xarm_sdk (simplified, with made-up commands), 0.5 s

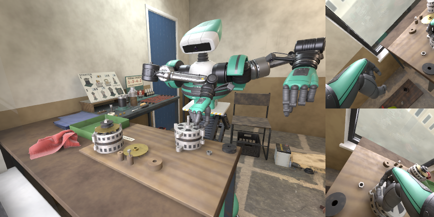R 408 136 108, 5 9 -99, 96 -29 2, 2, tips 18 35 107, 19 57 108, 7 45 63, -10 43 56, -22 41 51. L 400 416 221, 0 1 -100, -98 21 0, 19, tips 15 -23 124, 15 -71 125, 6 -44 74, -10 -40 66, -21 -39 60. Base. Camera 1018 361 371, -79 -56 -25, -57 82 -5
right.set_servo_cartesian([408.5, 136.2, 108.0, 178.7, -5.8, 73.5])
right.set_gripper_position(14)
right.move_thumb(18.4, 34.5, 107.1)
right.move_index(18.6, 56.9, 107.7)
right.move_middle(6.5, 45.3, 62.8)
right.move_ring(-10.2, 43.3, 55.8)
right.move_little(-22.0, 41.4, 50.5)
left.set_servo_cartesian([399.6, 416.3, 220.7, 179.9, 0.4, -101.9])
left.set_gripper_position(167)
left.move_thumb(15.1, -23.2, 124.0)
left.move_index(15.2, -70.6, 125.4)
left.move_middle(5.9, -43.6, 74.0)
left.move_ring(-9.9, -39.6, 66.0)
left.move_little(-20.9, -38.7, 59.9)
base.move(0.0, 0.0, 0.0)

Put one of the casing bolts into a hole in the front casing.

right.set_servo_cartesian([407.7, 135.7, 107.7, 178.7, -5.6, 73.5])
right.set_gripper_position(39)
right.move_thumb(18.4, 32.2, 107.1)
right.move_index(18.4, 58.7, 107.9)
right.move_middle(6.6, 44.5, 62.6)
right.move_ring(-10.4, 42.7, 56.0)
right.move_little(-21.4, 40.9, 50.9)
left.set_servo_cartesian([399.4, 416.4, 220.8, 179.9, 0.4, -101.9])
left.set_gripper_position(170)
left.move_thumb(14.9, -22.8, 124.3)
left.move_index(15.0, -70.8, 125.3)
left.move_middle(5.8, -43.5, 73.9)
left.move_ring(-10.0, -40.0, 65.4)
left.move_little(-20.6, -38.6, 59.8)
